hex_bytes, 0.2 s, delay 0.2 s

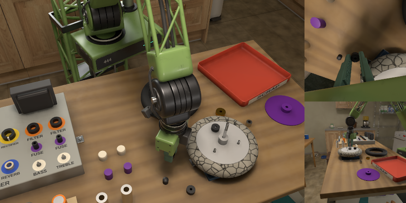R 54 730 480, 0 100 0, 41 0 91, 21. Base. Camera 769, 0 73 68, 100 0 0

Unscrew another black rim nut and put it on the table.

8047F58797FF800BBBFFF800800800
